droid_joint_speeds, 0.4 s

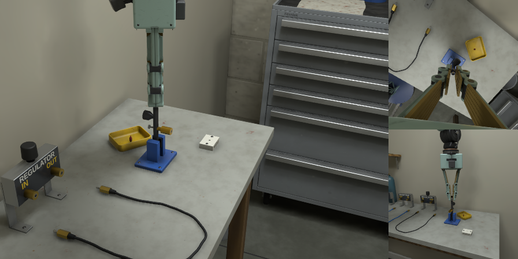R joints 26 44 93 0 43 128, 780 -370 171, -1 0 -100, 44 -90 0, 12. Torso joints 164. Camera 373 479 606, 30 -82 -48, -93 -36 3

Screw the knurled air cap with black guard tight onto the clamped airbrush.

[0.00, 0.00, 0.00, 0.00, -0.01, 0.43, 0.85, 0.000]
